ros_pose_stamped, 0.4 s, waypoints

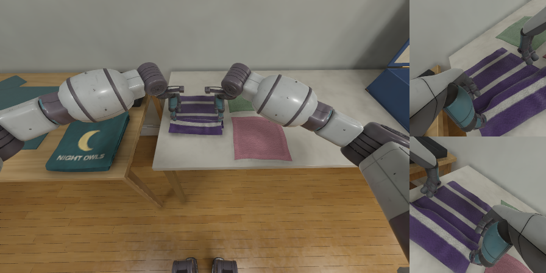R 723 -72 73, -20 3 -98, 98 7 -20, 49, tips 21 24 153, 30 93 155, 6 93 155. L 729 145 75, -19 -4 -98, -98 6 18, 49, tips 21 -23 153, 30 -93 155, 5 -93 155. Base. Head 0 54. Camera 193 0 624, 58 0 -81, 0 -100 0
right_pose: {position: {x: 0.7234, y: -0.0715, z: 0.0727}, orientation: {x: -0.679, y: -0.727, z: 0.057, w: 0.086}}
right_gripper: {position: 0.0485}
right_thumb: {thumb_x: 0.0208, thumb_y: 0.0238, thumb_z: 0.1533}
right_index: {index_x: 0.0300, index_y: 0.0925, index_z: 0.1548}
right_middle: {middle_x: 0.0058, middle_y: 0.0929, middle_z: 0.1548}
left_pose: {position: {x: 0.7287, y: 0.1453, z: 0.0754}, orientation: {x: 0.684, y: -0.723, z: -0.050, w: 0.081}}
left_gripper: {position: 0.0493}
left_thumb: {thumb_x: 0.0213, thumb_y: -0.0232, thumb_z: 0.1528}
left_index: {index_x: 0.0300, index_y: -0.0929, index_z: 0.1546}
left_middle: {middle_x: 0.0055, middle_y: -0.0930, middle_z: 0.1545}
base: {forward: 0.0000, left: 0.0000, turn_left: 0.000}
head: {pan: 0.001, tilt: 0.950}

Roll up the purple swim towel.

right_pose: {position: {x: 0.6983, y: -0.0592, z: 0.0728}, orientation: {x: -0.681, y: -0.732, z: -0.004, w: 0.026}}
right_gripper: {position: 0.0529}
right_thumb: {thumb_x: 0.0215, thumb_y: 0.0201, thumb_z: 0.1533}
right_index: {index_x: 0.0299, index_y: 0.0955, index_z: 0.1548}
right_middle: {middle_x: 0.0058, middle_y: 0.0959, middle_z: 0.1543}
left_pose: {position: {x: 0.7021, y: 0.1343, z: 0.0749}, orientation: {x: 0.686, y: -0.727, z: 0.007, w: 0.021}}
left_gripper: {position: 0.0539}
left_thumb: {thumb_x: 0.0212, thumb_y: -0.0204, thumb_z: 0.1528}
left_index: {index_x: 0.0300, index_y: -0.0952, index_z: 0.1546}
left_middle: {middle_x: 0.0055, middle_y: -0.0951, middle_z: 0.1545}
head: {pan: 0.001, tilt: 0.952}
